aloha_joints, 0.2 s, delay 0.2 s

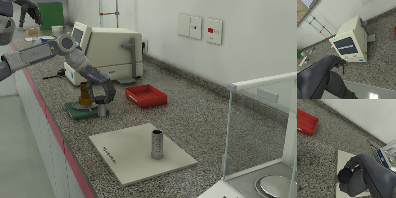R joints 7 -20 18 119 -16 -71 39, 303 -390 137, 0 1 -100, 50 -86 -1, 40, tips 15 21 124, 21 76 125, 4 77 125, -12 70 122, -27 72 109. L joints -54 59 57 112 -44 -98 -30, 492 141 370, 0 0 -100, -100 0 0, 96, tips 15 12 123, 21 -106 124, 4 -106 125, -13 -107 122, -28 -104 102. Torso joints 828. Base. Camera -598 -1092 550, 82 45 -35, 48 -88 -1
[-0.948, 1.027, 0.994, 1.954, -0.767, -1.712, -0.531, 1.00, 0.015, 0.012, 0.123, 0.021, -0.106, 0.124, 0.004, -0.106, 0.125, -0.013, -0.107, 0.122, -0.028, -0.104, 0.102, 0.124, -0.349, 0.308, 2.084, -0.281, -1.234, 0.681, 0.42, 0.015, 0.021, 0.124, 0.021, 0.076, 0.125, 0.004, 0.077, 0.125, -0.012, 0.070, 0.122, -0.027, 0.072, 0.109, 0.828, 0.000, 0.000, 0.000]

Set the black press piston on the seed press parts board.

[-0.947, 1.026, 0.995, 1.954, -0.766, -1.711, -0.532, 1.00, 0.015, 0.012, 0.123, 0.021, -0.106, 0.124, 0.004, -0.106, 0.125, -0.013, -0.107, 0.122, -0.028, -0.104, 0.102, 0.212, -0.379, 0.449, 1.955, -0.201, -1.064, 0.638, 0.26, 0.016, 0.048, 0.116, 0.020, 0.058, 0.121, 0.005, 0.065, 0.123, -0.012, 0.070, 0.122, -0.027, 0.072, 0.109, 0.829, 0.000, 0.000, 0.000]
